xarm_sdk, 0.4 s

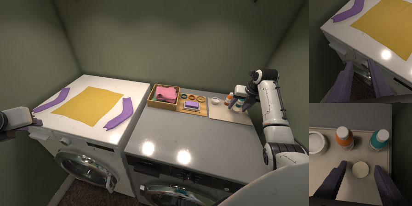R 414 -699 35, 25 -26 -93, -73 -69 0, 60. L 613 214 167, 67 0 -74, 1 -100 0, 32. Head -27 40. Camera 146 -39 522, 68 -35 -64, -46 -89 0
right.set_servo_cartesian([414.2, -699.2, 34.7, -180.0, -21.0, -46.7])
right.set_gripper_position(398)
left.set_servo_cartesian([613.5, 214.4, 166.6, 179.8, -42.0, 0.4])
left.set_gripper_position(210)
head.move(-27.1, 40.0)

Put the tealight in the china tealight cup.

right.set_servo_cartesian([416.1, -700.5, 26.9, -180.0, -21.1, -46.6])
right.set_gripper_position(333)
left.set_servo_cartesian([613.5, 214.2, 166.6, 179.8, -42.0, 0.4])
head.move(-27.0, 39.9)
